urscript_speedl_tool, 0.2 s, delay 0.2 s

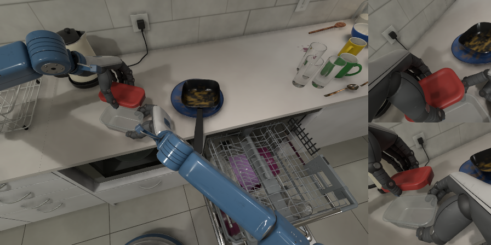R -192 594 399, -78 57 24, 30 0 95, 71, tips 21 16 176, 34 108 178, 9 107 178, -15 61 79, -31 59 72. L -236 512 487, 16 99 -6, -30 -1 -95, 92, tips 21 -5 177, 29 -118 178, 6 -118 178, -18 -118 173, -39 -117 155. Camera 1533, 0 83 56, 100 0 0

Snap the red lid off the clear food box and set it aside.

speedl(in_tool([0.078, 0.004, -0.197, -0.11, 0.00, 0.08]), a=5) # right
rq_move(151) # right
set_thumb([0.004, -0.007, 0.000]) # right
set_index([0.000, 0.000, 0.000]) # right
set_middle([0.002, 0.007, 0.000]) # right
set_ring([0.000, 0.000, 0.000]) # right
set_little([0.000, 0.000, 0.000]) # right
speedl(in_tool([-0.052, -0.102, 0.154, 0.00, 0.00, 0.00]), a=5) # left
rq_move(111) # left
set_thumb([0.000, 0.006, -0.001]) # left
set_index([0.000, -0.005, 0.000]) # left
set_middle([0.000, 0.000, 0.000]) # left
set_ring([0.000, 0.000, 0.000]) # left
set_little([0.000, 0.000, 0.000]) # left
